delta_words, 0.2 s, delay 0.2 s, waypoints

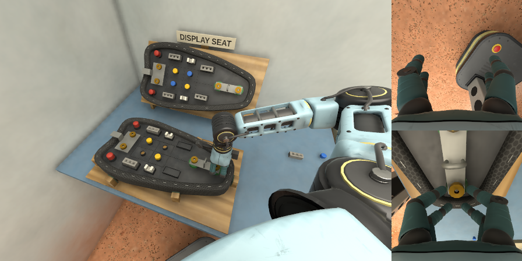R 95 549 279, 8 100 -3, 37 0 93, 34, tips 18 -25 130, 19 25 131, -19 17 129, -19 -17 129. L -285 966 -219, 0 100 0, 54 0 84, 112, tips 19 66 131, 19 -66 131, -19 -66 131, -19 66 131. Base. Head -29 50. Camera 1451, 0 77 64, 100 0 0

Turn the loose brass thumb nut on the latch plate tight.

R right 1 away 11 ccw 36 close 5t500504500i500496500m500501502r500499502 L right 0 cw 1 B500500500 E501500
